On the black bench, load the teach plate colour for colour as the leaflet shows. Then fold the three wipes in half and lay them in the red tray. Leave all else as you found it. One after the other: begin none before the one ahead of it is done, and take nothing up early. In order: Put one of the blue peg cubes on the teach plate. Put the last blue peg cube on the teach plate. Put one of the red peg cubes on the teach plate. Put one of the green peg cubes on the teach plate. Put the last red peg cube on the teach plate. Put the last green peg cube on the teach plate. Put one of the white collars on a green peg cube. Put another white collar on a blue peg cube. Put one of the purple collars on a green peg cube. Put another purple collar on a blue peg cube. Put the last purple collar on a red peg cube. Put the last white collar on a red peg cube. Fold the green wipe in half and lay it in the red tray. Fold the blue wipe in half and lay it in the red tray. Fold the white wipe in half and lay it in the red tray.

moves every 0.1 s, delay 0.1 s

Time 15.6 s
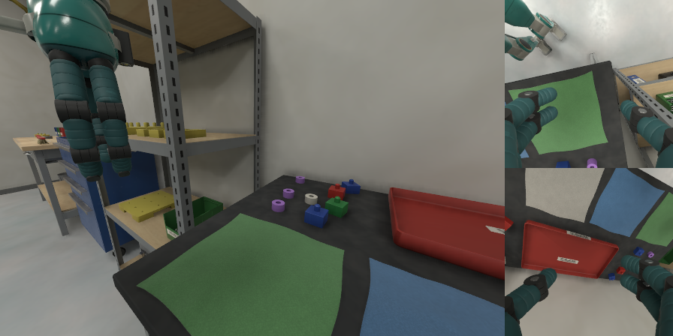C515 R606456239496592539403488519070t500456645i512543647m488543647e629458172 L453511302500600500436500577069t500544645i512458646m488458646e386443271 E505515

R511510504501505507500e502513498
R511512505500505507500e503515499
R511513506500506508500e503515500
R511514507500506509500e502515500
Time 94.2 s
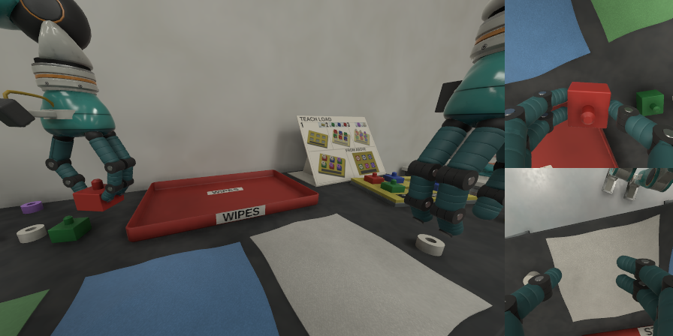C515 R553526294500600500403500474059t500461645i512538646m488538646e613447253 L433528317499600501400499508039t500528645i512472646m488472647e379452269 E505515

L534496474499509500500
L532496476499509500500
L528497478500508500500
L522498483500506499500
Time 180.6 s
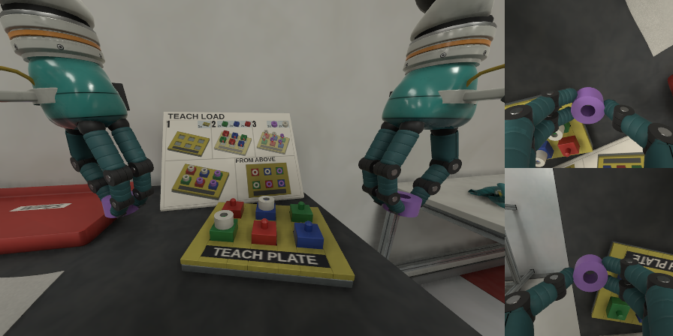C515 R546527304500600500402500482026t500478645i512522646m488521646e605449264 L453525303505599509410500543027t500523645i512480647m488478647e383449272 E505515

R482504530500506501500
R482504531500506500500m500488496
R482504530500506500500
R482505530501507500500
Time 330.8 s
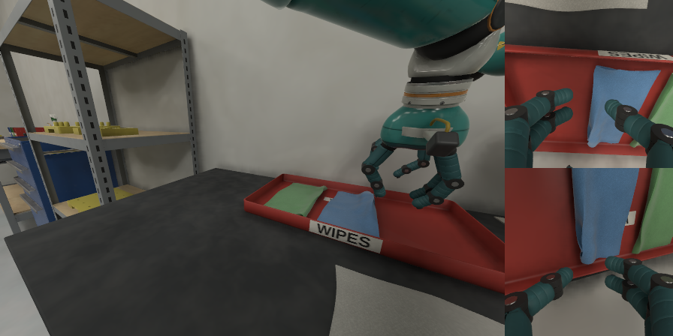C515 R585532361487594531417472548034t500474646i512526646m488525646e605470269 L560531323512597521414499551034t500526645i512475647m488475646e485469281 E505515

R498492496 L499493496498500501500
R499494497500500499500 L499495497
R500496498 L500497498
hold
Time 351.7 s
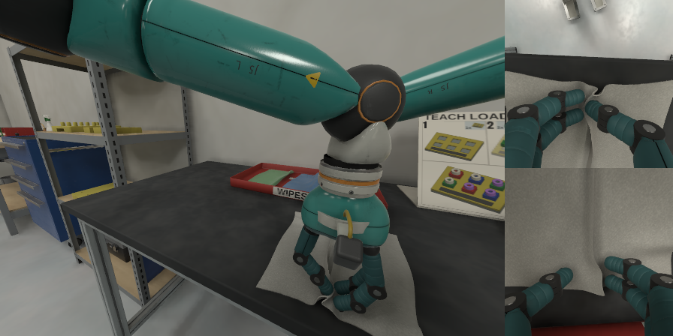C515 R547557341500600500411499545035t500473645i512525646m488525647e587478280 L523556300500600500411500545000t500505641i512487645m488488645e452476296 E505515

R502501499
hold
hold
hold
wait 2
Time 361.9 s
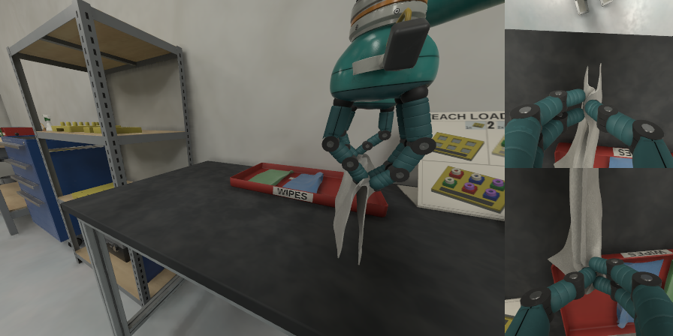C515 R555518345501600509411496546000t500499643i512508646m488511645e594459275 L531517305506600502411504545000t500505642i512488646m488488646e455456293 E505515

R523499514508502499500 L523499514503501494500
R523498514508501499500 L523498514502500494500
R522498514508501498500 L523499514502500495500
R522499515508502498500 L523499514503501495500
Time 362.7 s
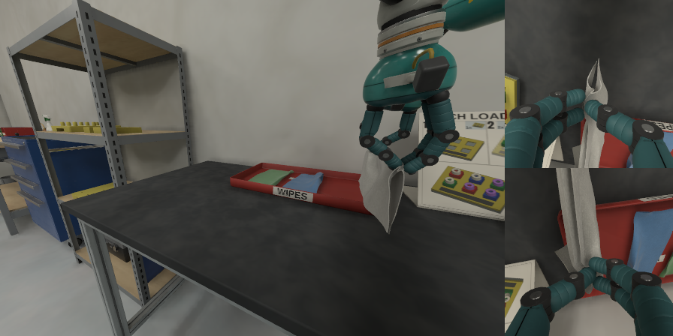C515 R576517359507595532413490549000t500499643i512508647m488511645e600460271 L553516318522597508413516548000t500504642i512488646m488488646e470461289 E505515

R519499511506501499500 L519499512503501495500
R514499509505501499500 L514499509
R510499507504501499500 L510499506501500498500
L506499503
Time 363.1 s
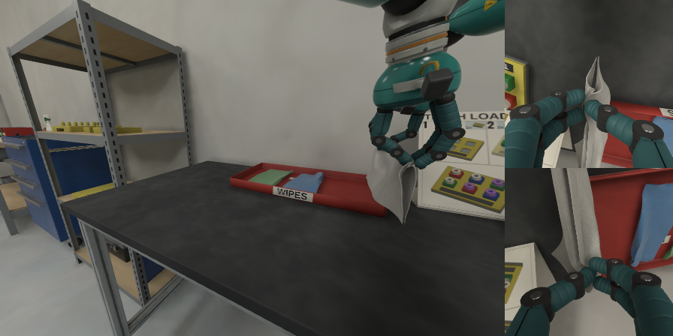C515 R584516364508591540414486549000t500499643i512508647m488511645e603461269 L561516323528595510415520549000t500504642i512488646m488488646e477463285 E505515

R501500501
hold
hold
hold
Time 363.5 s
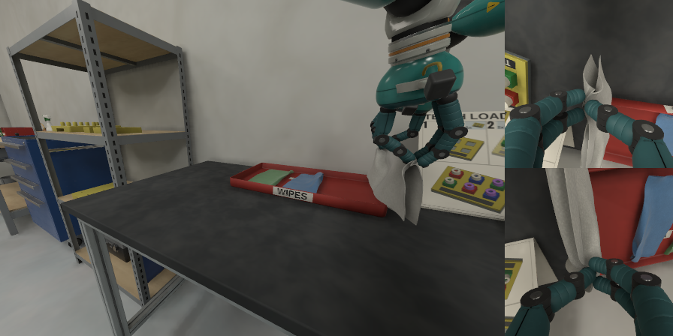C515 R585516365509591541414486549000t500499643i512508647m488511645e603461269 L562516324529595511415520549000t500504642i512488646m488488646e479463284 E505515

hold
hold
hold
hold
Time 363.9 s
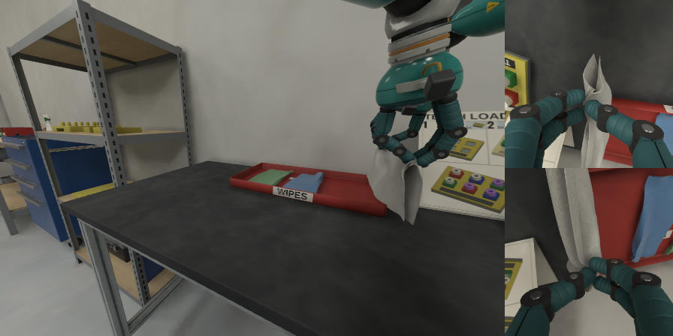C515 R585516365509591541414486549000t500499643i512508647m488511645e603461269 L562516324529595511415520549000t500504642i512488646m488488646e479463284 E505515

hold
B501499500
B508495502
B521489505
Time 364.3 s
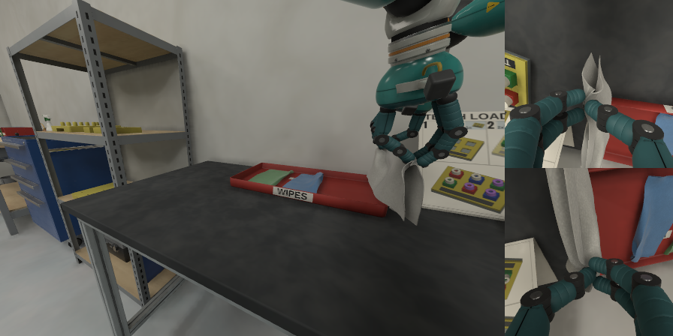C515 R585516365509591541414486549000t500499643i512508647m488511645e603461269 L562516324529595511415520549000t500504642i512488646m488488646e479463285 E505515

B534481508
B543476510
B547473511
B548473511
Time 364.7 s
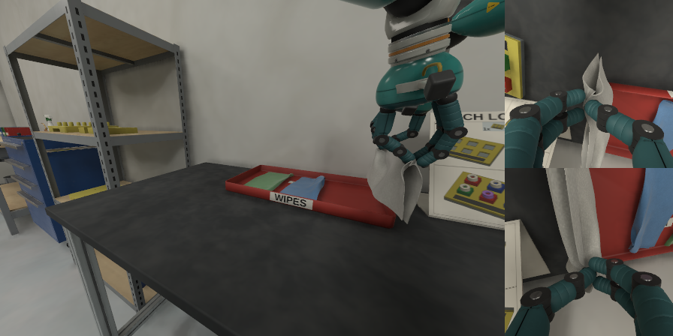C515 R585516365509591541414486549000t500499643i512508647m488511645e603461269 L562516324529595511415520549000t500504642i512488646m488488646e479463285 E505515

B544475510
B535480508
B523487505
B509495502
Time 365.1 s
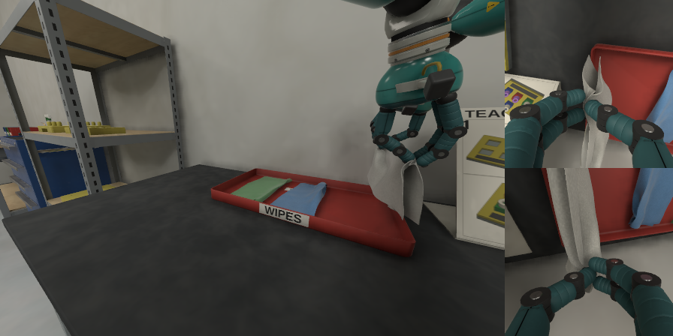C515 R585517365508591541414486549000t500499643i512508647m488511645e602461269 L562516324529595511415520549000t500504642i512488646m488488646e478463284 E505515

hold
hold
hold
hold
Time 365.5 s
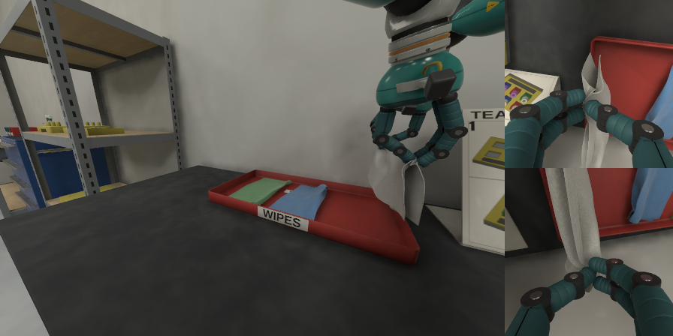C515 R585516365509591542414486549000t500499643i512508647m488511645e603461270 L562515324529595511415520549000t500504642i512488646m488488646e479463285 E505515

L501502502
hold
hold
hold
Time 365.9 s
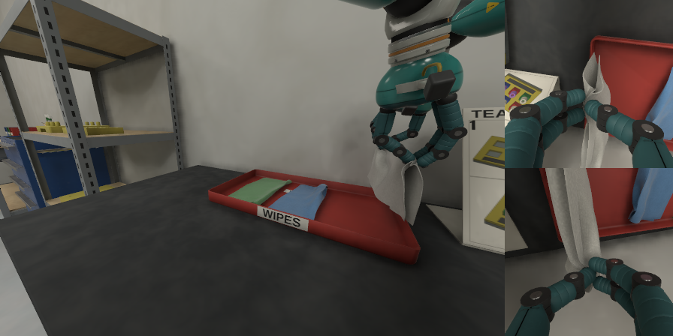C515 R585516365509591541414486549000t500499643i512508647m488511645e603461269 L562516324529595511415520549000t500504642i512488646m488488646e479463284 E505515

hold
hold
R500499500
hold
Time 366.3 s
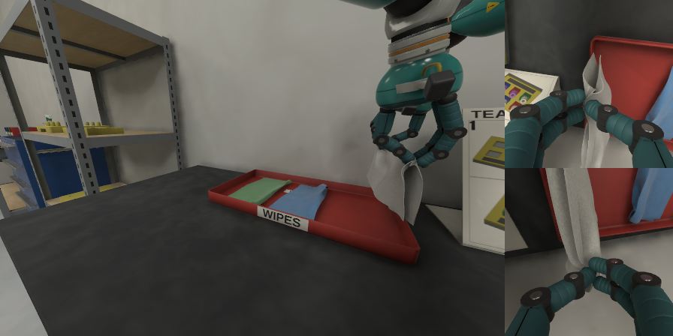C515 R585516365509591541414486549000t500499643i512508647m488511645e603461269 L562516324529595511415520549000t500504642i512488646m488488646e479463284 E505515

hold
hold
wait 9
R500503500 L500503500
R500507501499500500500 L499506501
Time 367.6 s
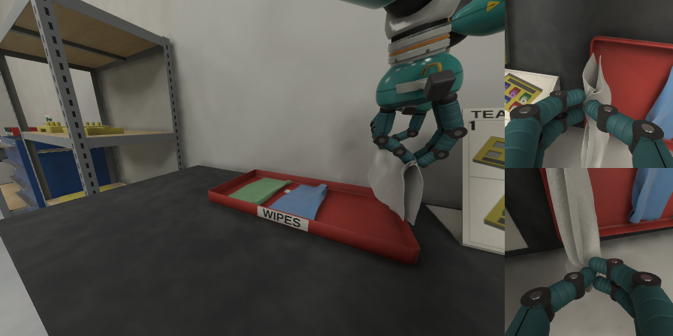C515 R585516365509591541414486549000t500499643i512508647m488511645e603461269 L562516324529595511415520549000t500504642i512488646m488488646e479463284 E505515

R500511501498500501500 L499510501
R500513501 L498513502
R500514501499500501500 L498514501
R500514501498500501500 L498514501
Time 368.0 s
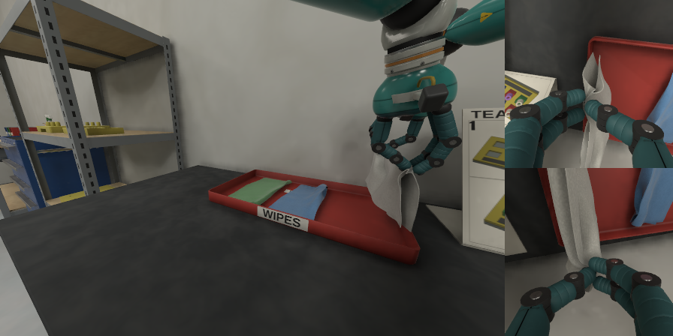C515 R585520365508591540414486549000t500499643i512508647m488511645e602463270 L562520325529595511415520549000t500504642i512488646m488488646e478466285 E505515

R499513501498500501500 L498514502500500499500
R498513502498500501500 L497514503
R498513503498499501500 L495513503500500500500
R496513503499499501500 L494512503
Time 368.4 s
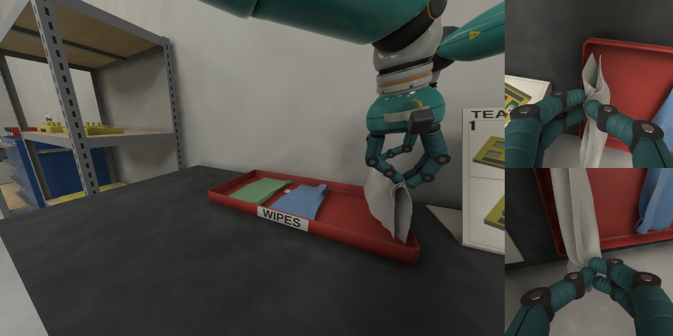C515 R584526366506593537414486550000t500499643i512508646m488511645e600466272 L561526326530595511415521549000t500504642i512488646m488488646e477469286 E505515

R494512504499500502500 L493512504500500501500
R493511504499500502500 L493511504501500501500
R493511505499500502500 L492511505501500501500
R493510505499500502500 L491510505501500501500
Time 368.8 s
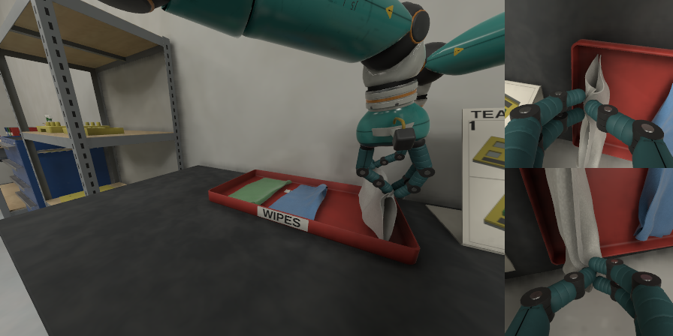C515 R582532367504594535414485549000t500499643i512508646m488511645e598470274 L558531327529595511415520549000t500504642i512488646m488488646e475471288 E505515

R492509505499500502500 L491510505501500501500
R492509505500500502500 L492510505501500501500
R492509505500499502500 L492509504501500501500
R493508504500499502500 L493508504502500501500
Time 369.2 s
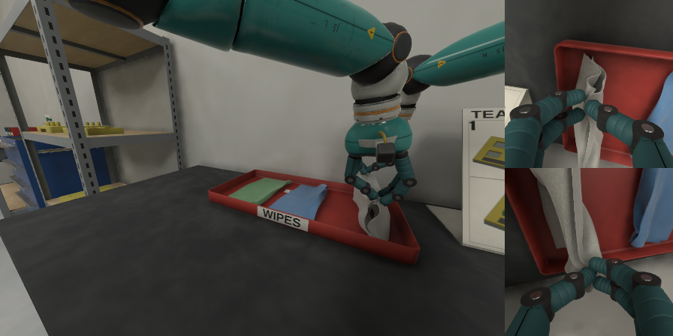C515 R578536370501594534415483549000t500499643i512508646m488511645e594473277 L554536330527595513415518549000t500504642i512488646m488488646e472473289 E505515

R494505503500500502500 L494506503
R496504503 L496504502
L498502501
hold
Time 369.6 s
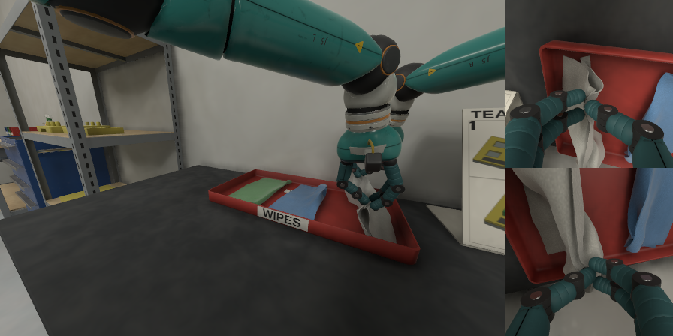C515 R576538371498594533415481549000t500499643i512508646m488511645e591475278 L552539331526595515415516550000t500504642i512488646m488488646e470474290 E505515

hold
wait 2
R500499500
hold
L500500500
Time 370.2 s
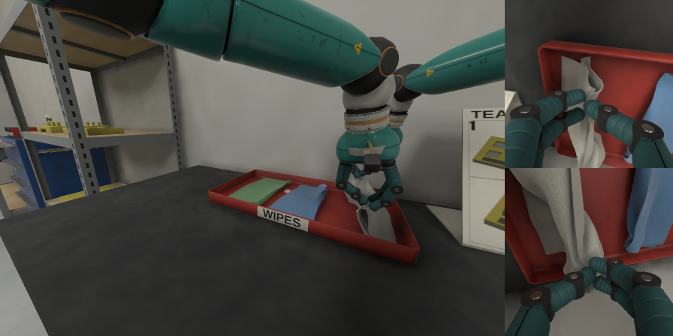C515 R576538371498594534415481549000t500499643i512508646m488511645e591475278 L552539331526595515415516550000t500504642i512488646m488488646e470475290 E505515

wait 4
R498498501 L498497502500500501500
R495495503501500501500 L495495503
R492492505502500501500 L493492505501500501500
R491491507503501500500 L491489507501500502500
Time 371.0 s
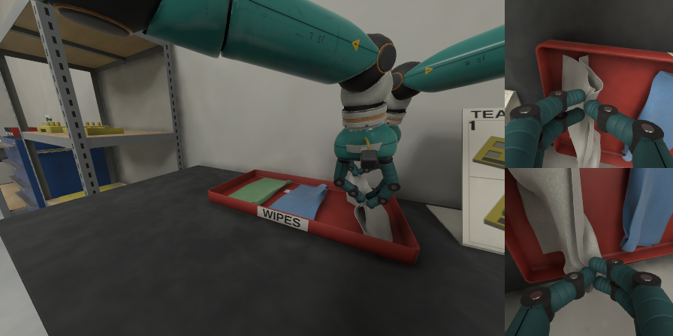C515 R574537372498594534415480549000t500499643i512508646m488511645e591474278 L551538332525596515415515550000t500504642i512488646m488488646e469474290 E505515

R490490507504501500500 L490488507500500503500
R489490507503501501500 L490489507500500503500
R489490507503501501500 L490489508501500502500
R489490507504500501500 L489489507501500502500
